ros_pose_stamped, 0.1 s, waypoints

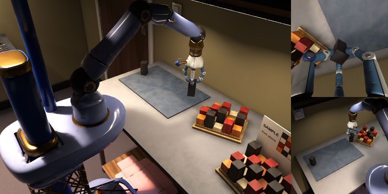R 608 -68 154, 0 0 -100, 79 61 1, 37, tips 0 -24 145, 24 12 146, -25 12 146. Base. Camera -239 -808 817, 49 67 -57, 80 -60 -2
pose: {position: {x: 0.6080, y: -0.0676, z: 0.1537}, orientation: {x: 0.442, y: 0.897, z: 0.002, w: 0.001}}
gripper: {position: 0.0369}
thumb: {thumb_x: 0.0000, thumb_y: -0.0245, thumb_z: 0.1449}
index: {index_x: 0.0245, index_y: 0.0122, index_z: 0.1459}
middle: {middle_x: -0.0245, middle_y: 0.0124, middle_z: 0.1457}
base: {forward: 0.0000, left: 0.0000, turn_left: 0.000}

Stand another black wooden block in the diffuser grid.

pose: {position: {x: 0.6138, y: -0.0942, z: 0.1674}, orientation: {x: 0.471, y: 0.882, z: 0.002, w: 0.001}}
gripper: {position: 0.0225}
thumb: {thumb_x: 0.0000, thumb_y: -0.0179, thumb_z: 0.1426}
index: {index_x: 0.0114, index_y: 0.0065, index_z: 0.1406}
middle: {middle_x: -0.0117, middle_y: 0.0065, middle_z: 0.1408}
base: {forward: 0.0000, left: 0.0003, turn_left: 0.000}
